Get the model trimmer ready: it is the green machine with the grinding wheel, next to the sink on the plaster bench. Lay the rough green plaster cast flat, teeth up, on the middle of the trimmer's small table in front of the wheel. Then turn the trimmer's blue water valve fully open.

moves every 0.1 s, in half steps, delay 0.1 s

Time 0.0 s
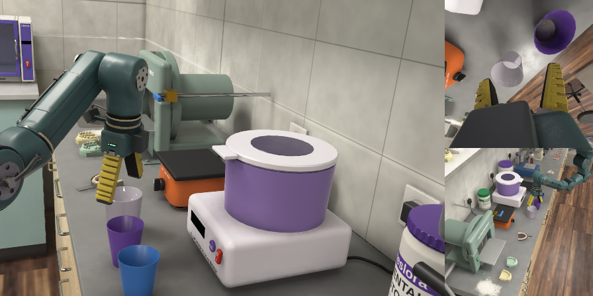C519 R457598459495599509471507405092e423567394

hold
B504500500
B513500500
B526500499
B539500499
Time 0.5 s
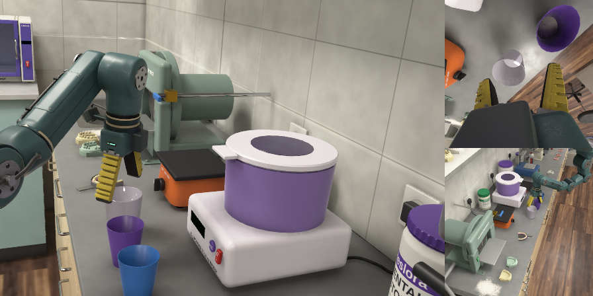C519 R456598462495599509471507405092e422567396

B549501499
B557501499
B562500499
B564500499
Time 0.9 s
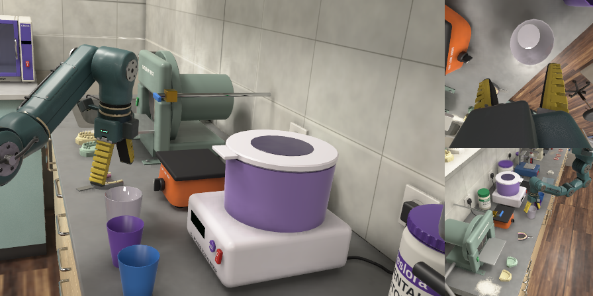C519 R448598482495599509471507405092e414567414

B563501499
B559501499
B552501499
B542501499
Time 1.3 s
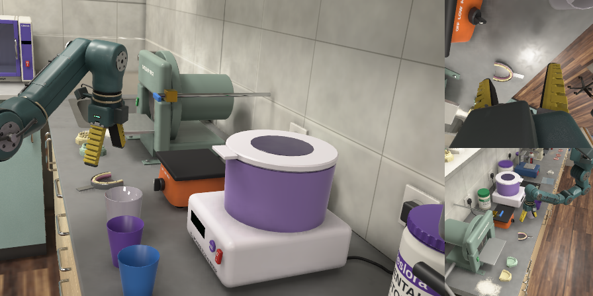C519 R438597507495599509471508405092e404567440

B531500499
hold
hold
hold
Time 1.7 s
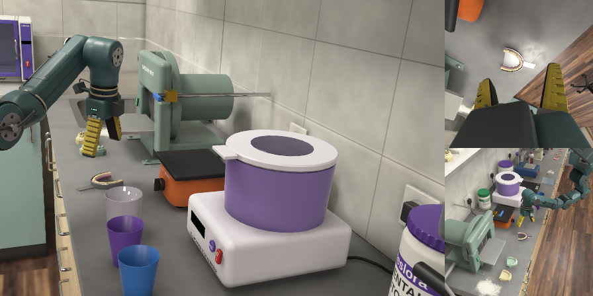C519 R434597517495599509470507405092e399567452

hold
hold
hold
R494498509505490497500
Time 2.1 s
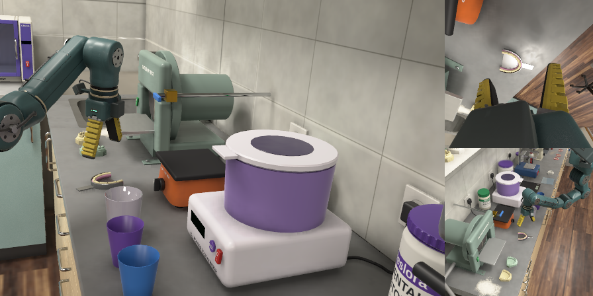C519 R434598516495599509470507405092e400567452

R486494522513478494500
R475490537519460489500
R467488550527446483500
R463488558530438476500
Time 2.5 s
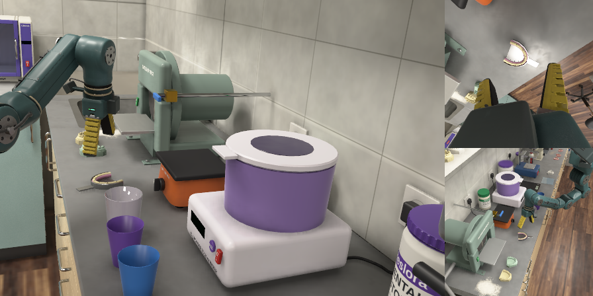C519 R431596522498598519492519402092e398567451

R461494559532436472500
R462496564531438468500
R462500561529440465500
R461506562528442460500
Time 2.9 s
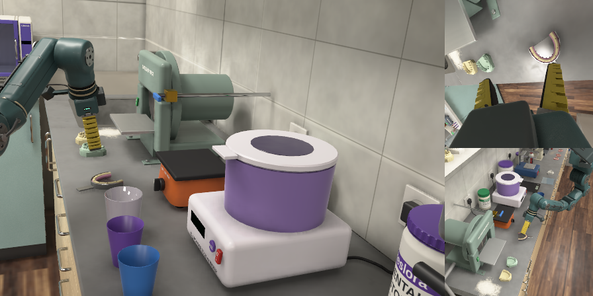C519 R422595535505591541542535417092e395571447

R460510561527442459500
R460514561526444454500
R462518561527448451500
R463522558524452448500
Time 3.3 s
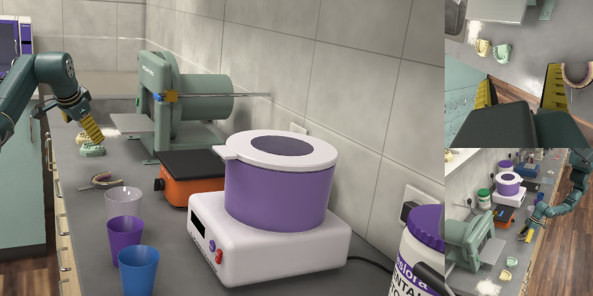C519 R414597549511579561582527450092e392575444

R465524554521456451500
R472520544517468461500
R483514527511480475500
R492508513506490488500
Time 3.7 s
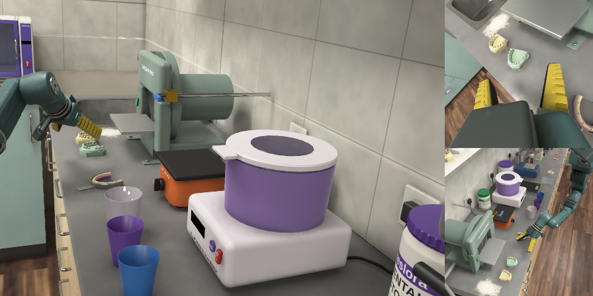C519 R407601559515565574597503478092e391579443

R500504503502498496500
hold
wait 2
R500500500
R502506506
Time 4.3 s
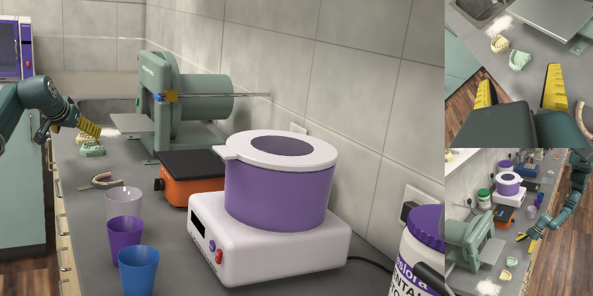C519 R407602560516563576598500480092e391580443

R504516519
R509532537
R513546557
R516556567
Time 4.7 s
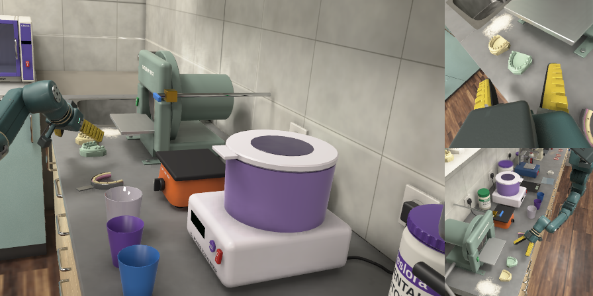C519 R408607566516563576598500480092e391580447

R514554568
R513548557
R510538545
R505528531
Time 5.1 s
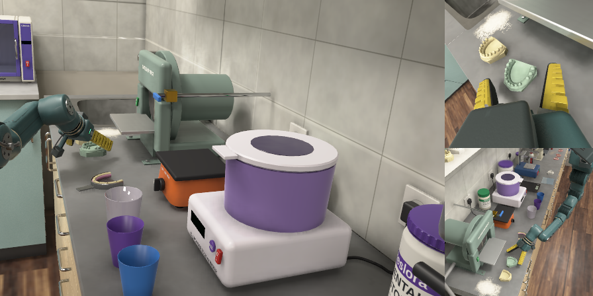C519 R411618579516563576598500480092e391580460

R504516519
R503508510
hold
R500500500
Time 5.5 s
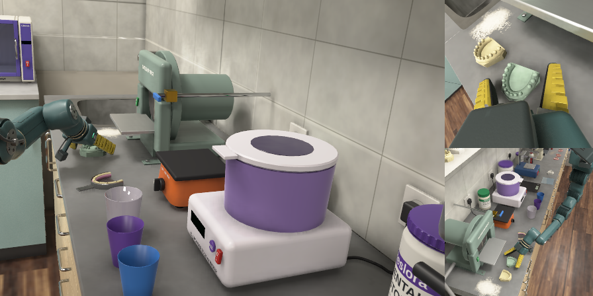C519 R412621583516563576598500480092e391580465

hold
hold
hold
R500500500500500500460
R500500500500500500460
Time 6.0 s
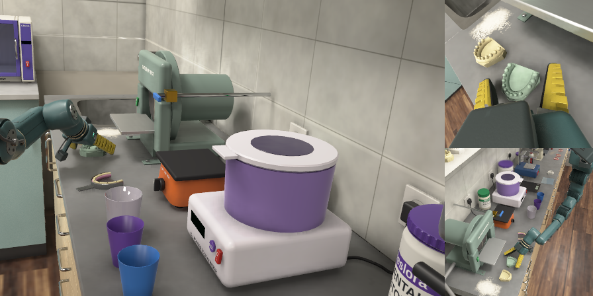C519 R412621583516563576598500480092e391580465

R500500500500500500460
R500500500500500500460
R500500500500500500490
R500500500500500500490
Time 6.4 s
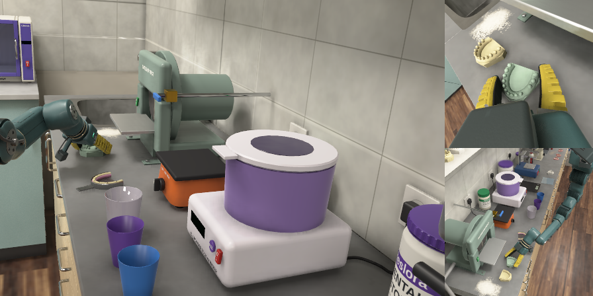C519 R412621583516563576598500480071e391580465

R500500500500500500490
R500492500
R500482500
R498464501
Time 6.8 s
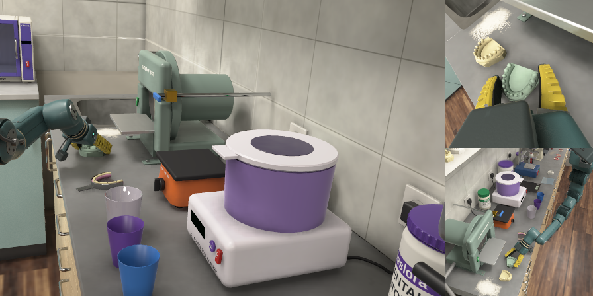C519 R412621583516563576598500480070e391580465

R498448501500502500500
R500434500500508500500
R501424502500516500500
R501420502500524500500
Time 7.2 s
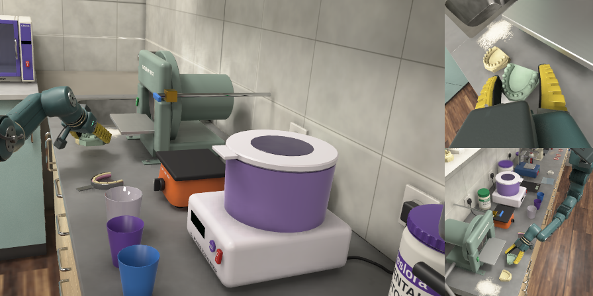C519 R412610583518563576597500477070e391578465

R500420500500526500500
R502438499500522500500
R500460500500516500500
R501482502
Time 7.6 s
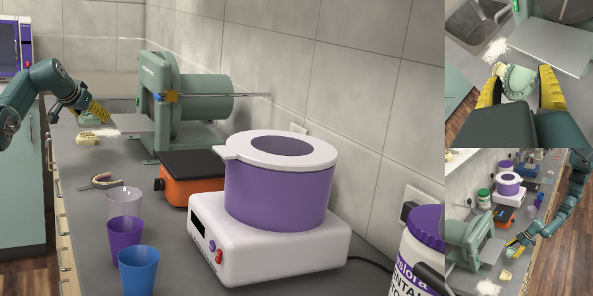C519 R412594582530563572592500461070e388574469

R500494500
hold
hold
R513500508500502500500
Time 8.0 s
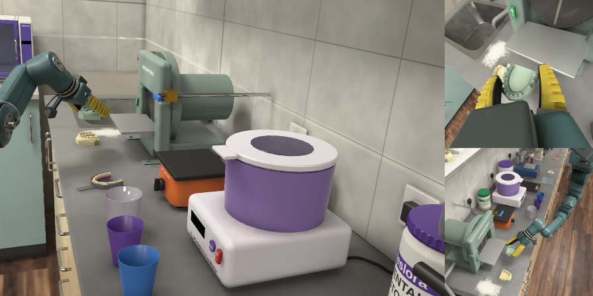C519 R412592582532563570591500458070e388573470

R532500517500504500500
R557498528500508500500
R576500534500512500500
R587500539500512500500
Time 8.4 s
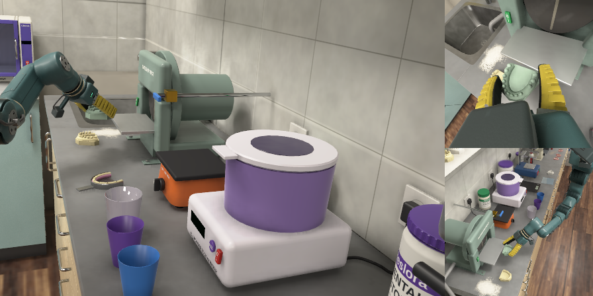C519 R418592586535563569589500455070e389571474

R588500541500512500500
R581502538502512499500
R570508533502510499500
R543518519500506500500
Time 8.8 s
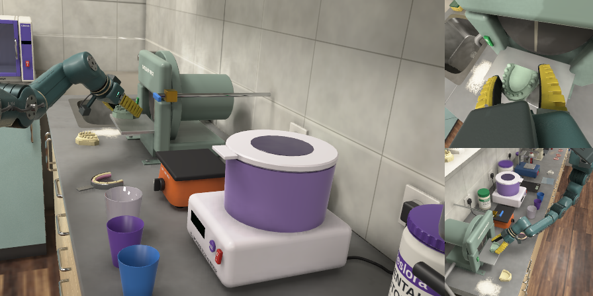C519 R437593594541563566585500447070e395565485

R517522507
R502520499
R500514500
hold
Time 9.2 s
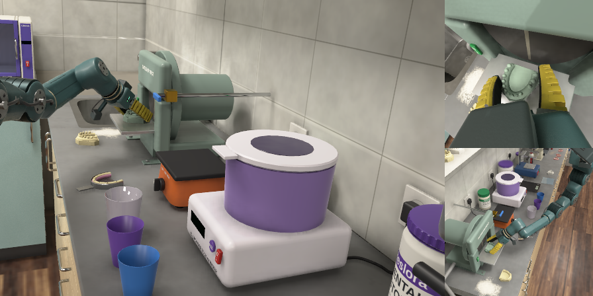C519 R442597597542564564584500445070e398564488

hold
hold
R499502498500500500520
hold
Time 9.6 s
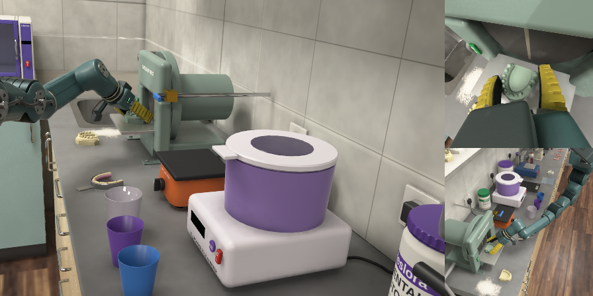C519 R442597597543563565584500445071e398564488

hold
hold
R501500502
hold
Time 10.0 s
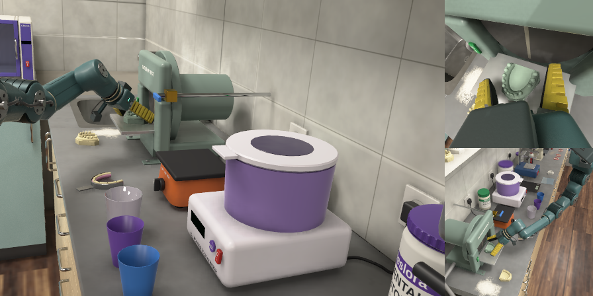C519 R442597597543563565584500445092e397564488

hold
hold
R494494492
R488484484
R478468469
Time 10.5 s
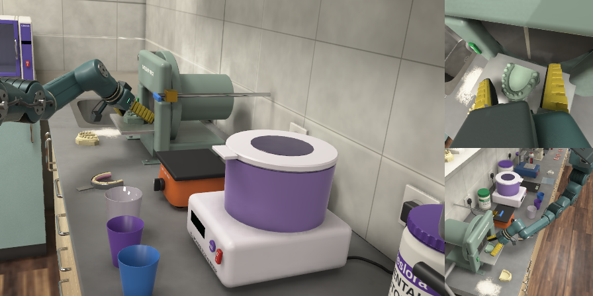C519 R442597596543563565584500445092e397564488

R472456454501502502500
R471446435507508510500
R476440421514518520500
R495446417526532536500
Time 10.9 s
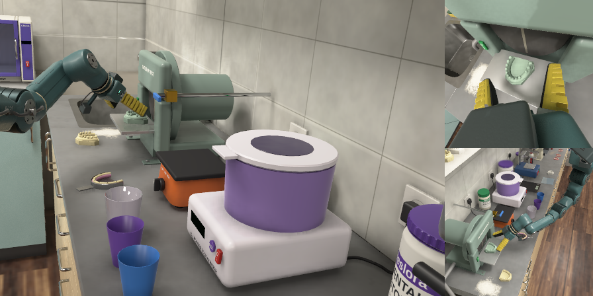C519 R437588587542563565582504443092e395568479

R514456416536544551500
R527464417541548557500
R529466420542550556500
R532468424542550556500
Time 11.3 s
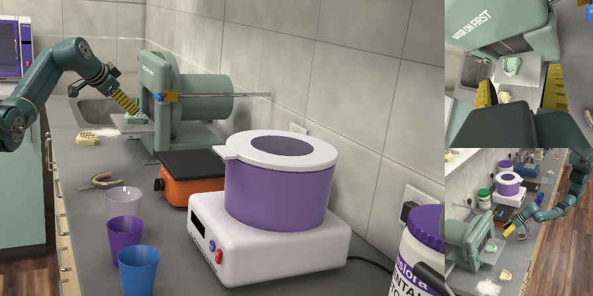C519 R438578569541560569556543429092e395573464

R537468424542550559500
R543466425542550559500
R547466428541552557500
R548468429541552557500
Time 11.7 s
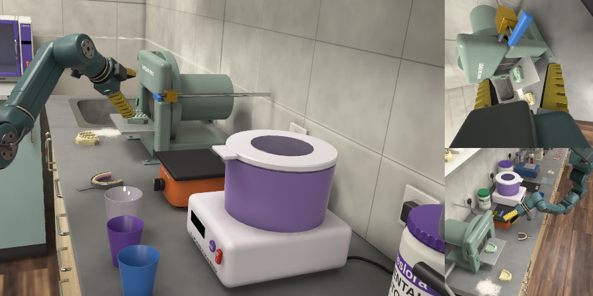C519 R446571553541556572505578437092e396577453

R551472437541548554500
R555488463535540546500
R557506494526532536500
R547520521514520520500
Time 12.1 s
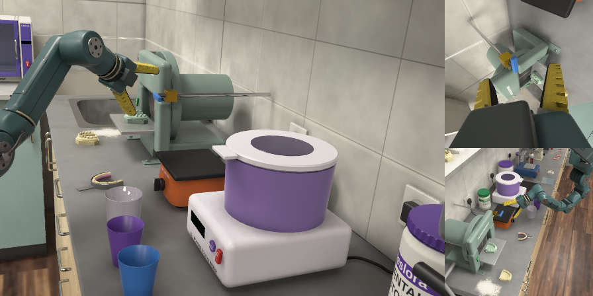C519 R456566540545552573455583468092e397578447

R532526531
R517520527
R509510516
R503504508
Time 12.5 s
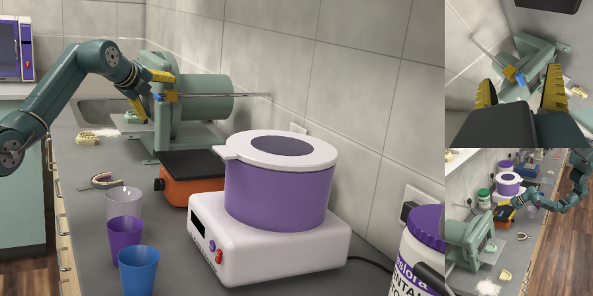C519 R464570545547552572445580478092e400578451

hold
hold
hold
R499500498500500500460
R499500498500500500460
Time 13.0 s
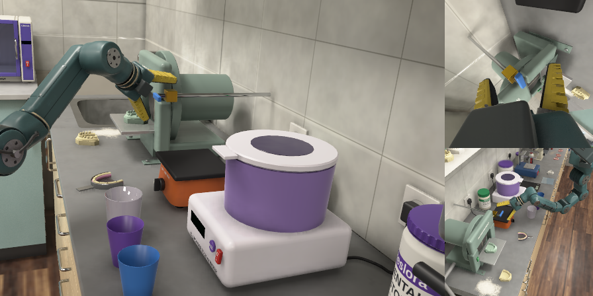C519 R464571546547551572445581478092e400578452

R500500500500500500460
R500500500500500500460
R500500500500500500460
R500500500500500500460
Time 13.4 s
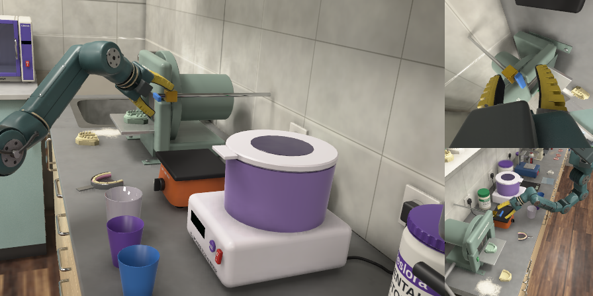C519 R464571546547551572445581478056e400578452

R500500500500500500460
R500500500500500500472
hold
hold
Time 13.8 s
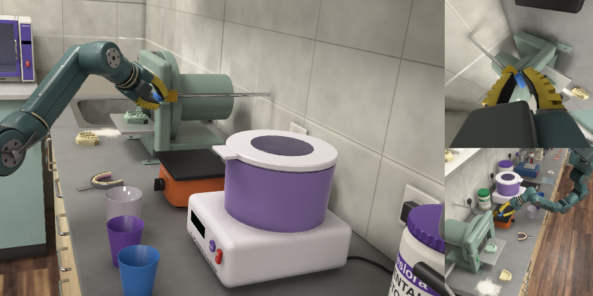C519 R464571546547551572445581478014e400578452

R502500503498498497500
R502498503491496491500
R502494503483494480500
R502488503474490470500
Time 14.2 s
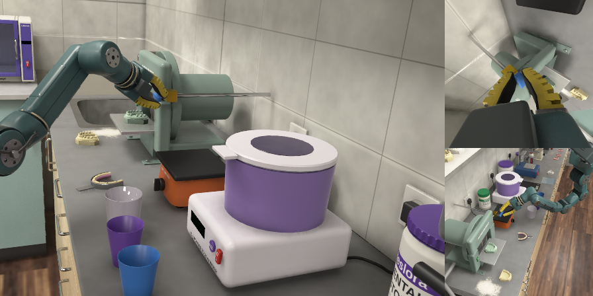C519 R464570546547552571448581475013e400578452

R502482503466486463500
R502480506462484463500
R502480506462482463500
R501478509460482465500
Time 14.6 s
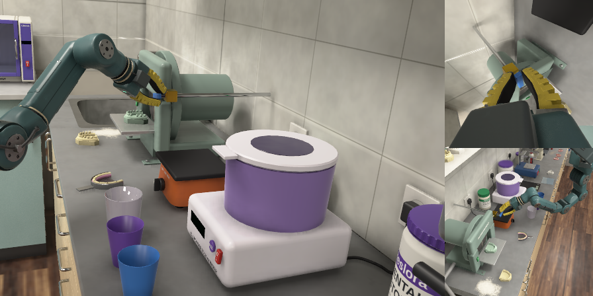C519 R464569546554555564469583454013e400577456

R501478512460480465500
R499478513458480466500
R500480514458478469500
R499480516459478470500
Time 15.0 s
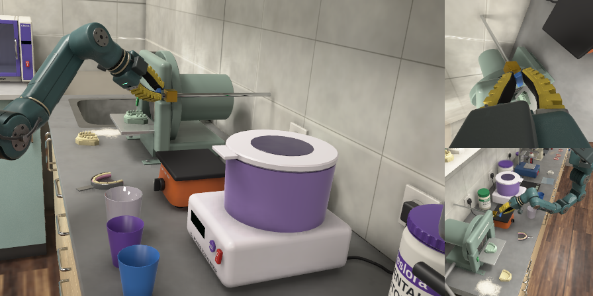C519 R463566547561558554495571429012e400573461

R497482517459478473500
R497484520457478474500
R496484522457476474500
R496486522457474477500
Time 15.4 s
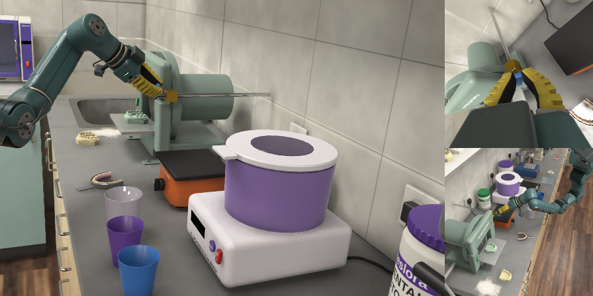C519 R463564549566561544517544412012e400569467

R496490522456474480500
R495492523454472481500
R493494522453476482500
R493496522453484482500
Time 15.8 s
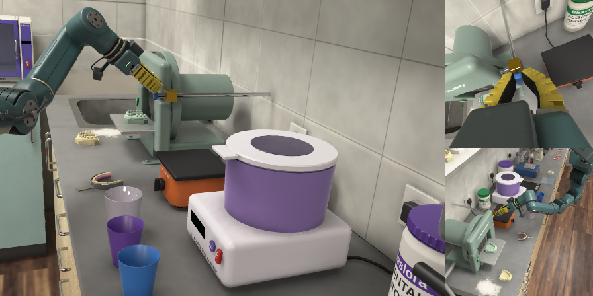C519 R462563551569564534536511407012e399565473

R495498521457490484500
R496498518467494489500
R496498515481494494500
R496500515
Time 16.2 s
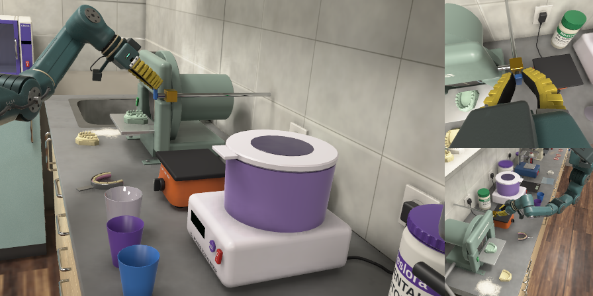C519 R461563553575563519539480410015e399560480

R496500515
hold
hold
R495500513504496502540
R495498511511494505540
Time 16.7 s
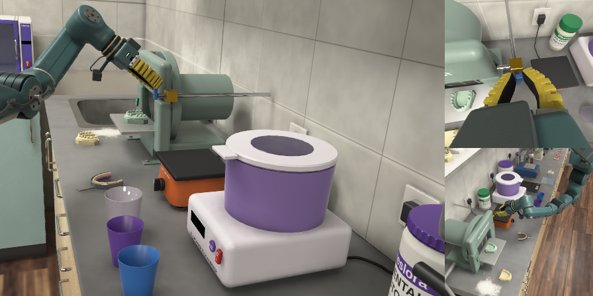C519 R461563553576563517540477411015e399559481

R496496505519496509540
R496490491525498511540
R473472480521500509540
R448452471513500505539
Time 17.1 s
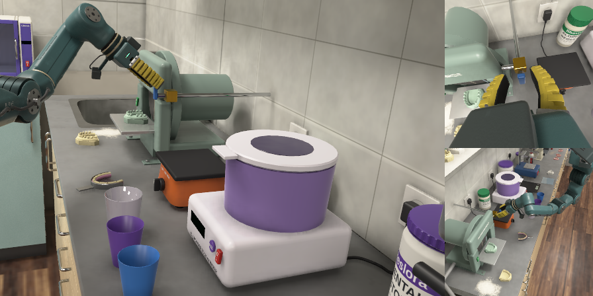C519 R460562554571564527542491410052e399562477

R435440470507500503500
R439442470504500502500
R454454476
R468472483501500502500
